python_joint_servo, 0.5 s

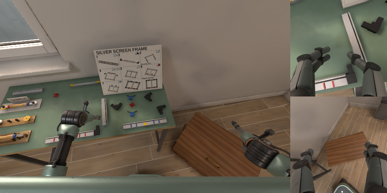R joints -47 60 126 -7 -64 -162, 336 -485 153, 50 -46 -73, -77 -63 -13, 126, tips 0 -75 146, 12 74 147, -12 74 147. L joints -9 13 102 7 -63 85, 480 316 66, 49 7 -87, -12 -98 -14, 43, tips 0 30 146, 12 -29 147, -12 -29 147. Torso joints 871. Base. Head 0 56. Camera 122 -1 801, 56 0 -83, 0 -100 0
right.servo_j([-0.819, 1.048, 2.200, -0.127, -1.125, -2.835])
right.gripper.move(0.126)
right.move_thumb(0.000, -0.075, 0.146)
right.move_index(0.012, 0.074, 0.147)
right.move_middle(-0.012, 0.074, 0.147)
left.servo_j([-0.162, 0.223, 1.776, 0.120, -1.104, 1.484])
left.gripper.move(0.043)
left.move_thumb(0.000, 0.030, 0.146)
left.move_index(0.012, -0.029, 0.147)
left.move_middle(-0.012, -0.029, 0.147)
torso.move(0.871)
base.move(0.000, 0.000, 0.000)
head.move(0.002, 0.978)

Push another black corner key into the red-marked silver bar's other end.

right.servo_j([-0.818, 1.047, 2.199, -0.127, -1.125, -2.836])
left.servo_j([0.098, 0.038, 1.561, -0.009, -1.297, 2.015])
left.move_thumb(0.000, 0.031, 0.146)
left.move_middle(-0.012, -0.030, 0.147)
